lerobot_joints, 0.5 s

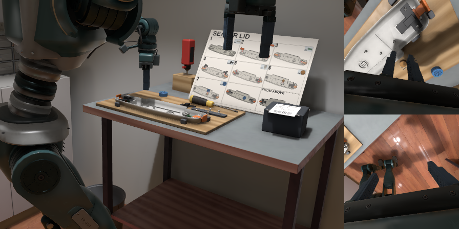R joints -11 119 22 120 -61 83 -143, 347 -332 288, 0 0 -100, 0 -100 0, 110. L joints 88 54 -104 120 -99 77 36, 381 207 84, 0 0 -100, 52 85 0, 25. Torso joints 397. Base. Camera -222 -956 384, 50 81 -30, 86 -51 4
{"right_j1.pos": -10.7, "right_j2.pos": 118.7, "right_j3.pos": 21.6, "right_j4.pos": 120.4, "right_j5.pos": -61.1, "right_j6.pos": 83.4, "right_j7.pos": -143.1, "right_grip.pos": 100, "left_j1.pos": 88.1, "left_j2.pos": 53.8, "left_j3.pos": -103.9, "left_j4.pos": 119.9, "left_j5.pos": -99.1, "left_j6.pos": 77.3, "left_j7.pos": 35.9, "left_grip.pos": 23, "t1.pos": 396.9, "forward.pos": 0.0, "left.pos": 0.0, "turn_left.pos": 0.0}

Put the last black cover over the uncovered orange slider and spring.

{"right_j1.pos": -10.7, "right_j2.pos": 118.7, "right_j3.pos": 21.6, "right_j4.pos": 120.4, "right_j5.pos": -61.1, "right_j6.pos": 83.4, "right_j7.pos": -143.2, "right_grip.pos": 100, "left_j1.pos": 85.9, "left_j2.pos": 41.4, "left_j3.pos": -99.4, "left_j4.pos": 103.5, "left_j5.pos": -95.9, "left_j6.pos": 78.9, "left_j7.pos": 71.2, "left_grip.pos": 23, "t1.pos": 397.1, "forward.pos": -0.1, "left.pos": 0.0, "turn_left.pos": 0.0}
